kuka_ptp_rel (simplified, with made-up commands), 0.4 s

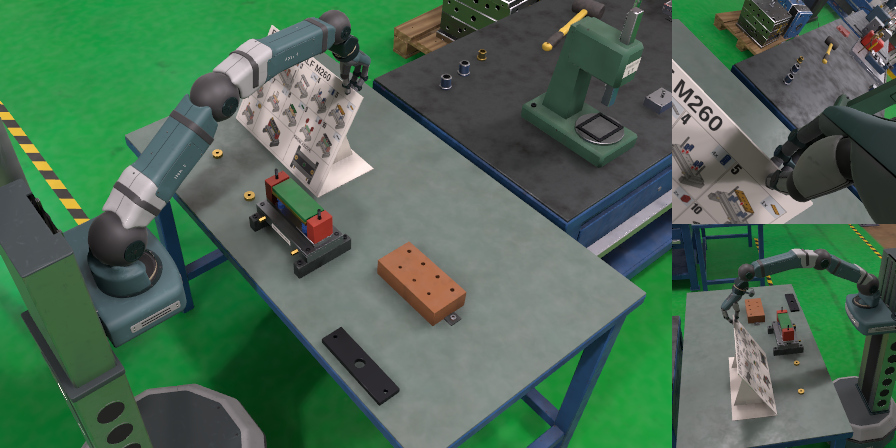R joints -10 51 46 56 6, 768 148 265, -17 3 -98, 98 9 -17, 0, tips 16 40 124, 23 55 125, 6 53 126. Torso joints 644. Base. Camera -210 -1077 1411, 42 55 -72, 79 -61 -1

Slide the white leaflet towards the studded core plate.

PTP_REL {A1 3.86, A2 -0.74, A3 1.15, A4 -0.20, A5 -4.28}
GRIP(0.3)
